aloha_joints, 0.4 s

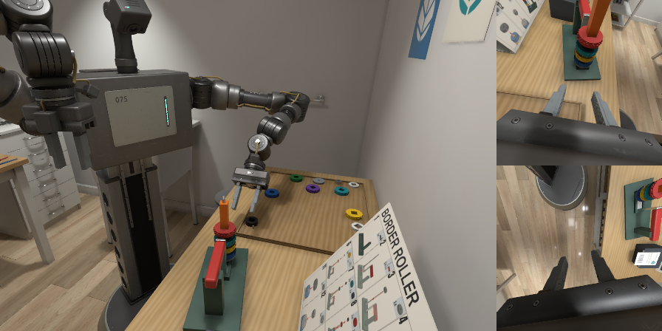R joints 150 40 -118 135 -67 40 -130, 360 -260 1153, 0 0 -100, 74 67 0, 45. L joints 79 53 -97 130 -32 -20 -93, 461 130 926, 33 -65 -68, -89 -46 0, 48. Torso joints 725. Camera 992 -359 1377, -66 63 -40, 69 73 1
[1.375, 0.923, -1.699, 2.270, -0.565, -0.357, -1.616, 0.44, 2.612, 0.693, -2.058, 2.363, -1.169, 0.703, -2.263, 0.41, 0.725]

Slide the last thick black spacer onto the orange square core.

[1.245, 1.086, -1.718, 2.210, -0.465, -0.189, -1.910, 0.44, 2.611, 0.693, -2.059, 2.362, -1.170, 0.701, -2.264, 0.41, 0.725]
